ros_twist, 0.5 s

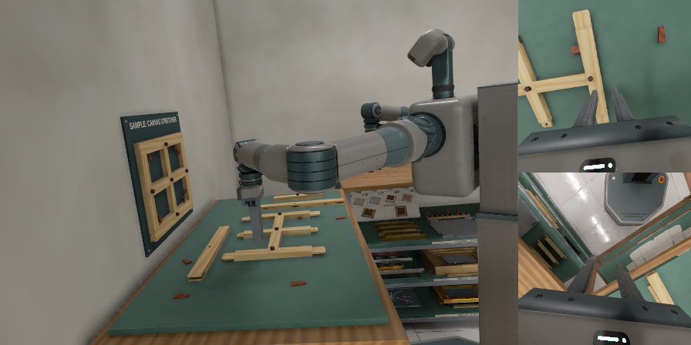R 433 -268 974, 0 0 -100, 12 99 0, 52. L 424 533 927, 0 0 -100, -57 82 0, 33. Base. Camera -336 1301 1314, 68 -72 -17, -74 -67 -12

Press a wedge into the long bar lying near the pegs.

right_twist: {linear: {x: 0.000, y: 0.001, z: 0.000}, angular: {x: 0.00, y: 0.00, z: 0.00}}
right_gripper: {position: 0.052}
left_twist: {linear: {x: 0.046, y: 0.267, z: 0.010}, angular: {x: 0.00, y: 0.00, z: -0.10}}
left_gripper: {position: 0.033}
cmd_vel: {linear: {x: 0.000, y: 0.000}, angular: {z: 0.000}}
